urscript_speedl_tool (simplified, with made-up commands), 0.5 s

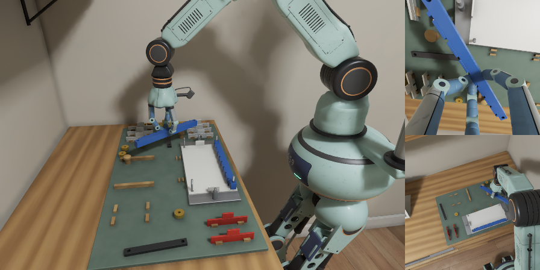R -120 393 786, -1 100 0, -25 0 -97, 11, tips 0 -8 145, 24 13 146, -5 2 146. Base. Camera 1353, 1 47 88, 100 -2 0

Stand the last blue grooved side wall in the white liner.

speedl(in_tool([0.087, 0.045, -0.001, -0.02, -0.01, 1.58]), a=5)
rq_move(255)
set_thumb([0.000, 0.000, 0.000])
set_index([0.000, 0.000, 0.000])
set_middle([0.000, 0.000, 0.000])
set_base([0.000, 0.000, 0.000])
